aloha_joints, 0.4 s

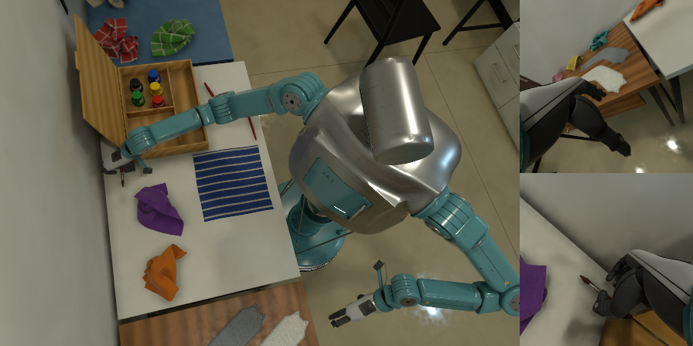R joints 22 40 6 71 23 -59 22, 508 -584 28, 0 0 -100, 81 -58 0, 13, tips 17 27 107, 17 66 108, 6 43 74. L joints -15 70 -12 144 24 -58 47, 328 271 93, -1 -1 -100, -97 25 1, 96, tips 15 12 123, 21 -106 124, 4 -106 125. Torso joints 302. Base. Camera 631 -21 1275, -35 -16 -92, -67 73 12
[-0.267, 1.219, -0.215, 2.507, 0.425, -1.011, 0.825, 1.00, 0.015, 0.012, 0.123, 0.021, -0.106, 0.124, 0.004, -0.106, 0.125, 0.387, 0.704, 0.107, 1.243, 0.405, -1.028, 0.387, 0.13, 0.017, 0.027, 0.107, 0.017, 0.066, 0.108, 0.006, 0.043, 0.074, 0.302, 0.000, 0.000, 0.000]

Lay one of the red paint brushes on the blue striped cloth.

[-0.267, 1.219, -0.215, 2.507, 0.425, -1.011, 0.825, 1.00, 0.015, 0.012, 0.123, 0.021, -0.106, 0.124, 0.004, -0.106, 0.125, 0.391, 0.689, 0.102, 1.196, 0.407, -0.982, 0.375, 0.11, 0.017, 0.028, 0.106, 0.018, 0.066, 0.107, 0.006, 0.043, 0.075, 0.302, 0.000, 0.000, 0.000]
